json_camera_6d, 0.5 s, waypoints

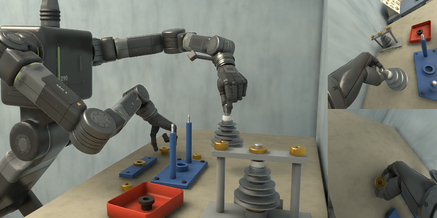R 3 138 1315, 0 97 24, 96 -7 26, 31, tips 15 15 124, 15 78 125, 7 44 74, -10 40 66, -21 39 60. L 192 1 1090, 2 100 6, -16 -6 99, 1, tips 17 -37 124, 16 -60 125, 7 -45 63, -10 -43 56, -22 -42 51. Base. Camera 1168, -1 -99 -15
{"right": {"position": [0.003, 0.138, 1.315], "rotation": [-0.272, -0.230, 0.934, 0.962, -0.070, 0.263], "gripper": 0.031, "thumb": [0.015, 0.015, 0.124], "index": [0.015, 0.078, 0.125], "middle": [0.007, 0.044, 0.074], "ring": [-0.010, 0.040, 0.066], "little": [-0.021, 0.039, 0.060]}, "left": {"position": [0.192, 0.001, 1.090], "rotation": [-0.987, 0.030, -0.159, -0.161, -0.058, 0.985], "gripper": 0.001, "thumb": [0.017, -0.037, 0.124], "index": [0.016, -0.060, 0.125], "middle": [0.007, -0.045, 0.063], "ring": [-0.010, -0.043, 0.056], "little": [-0.022, -0.042, 0.051]}, "base": [0.000, 0.000, 0.000]}

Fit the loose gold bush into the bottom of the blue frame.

{"right": {"position": [0.002, 0.136, 1.315], "rotation": [-0.251, -0.148, 0.957, 0.968, -0.071, 0.243], "gripper": 0.031, "thumb": [0.015, 0.015, 0.124], "index": [0.015, 0.078, 0.125], "middle": [0.007, 0.043, 0.073], "ring": [-0.010, 0.040, 0.066], "little": [-0.021, 0.039, 0.060]}, "left": {"position": [0.192, -0.005, 1.089], "rotation": [-0.987, 0.031, -0.159, -0.161, -0.056, 0.985], "gripper": 0.000, "thumb": [0.022, -0.078, 0.099], "index": [0.025, -0.021, 0.100], "middle": [0.007, -0.045, 0.062], "ring": [-0.010, -0.043, 0.056], "little": [-0.022, -0.042, 0.051]}, "base": [0.000, 0.000, 0.000]}
